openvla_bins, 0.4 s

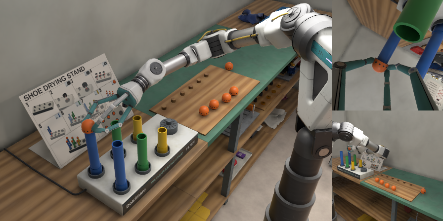R -217 55 1047, -58 65 -49, 80 35 -48, 23, tips 0 -47 198, 2 1 199, -5 1 200. Base. Camera 1742, 1 -81 -58

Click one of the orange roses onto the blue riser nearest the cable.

128 128 128 128 129 127 85 128 109 130 153 143 138 103 142 138 128 128 128
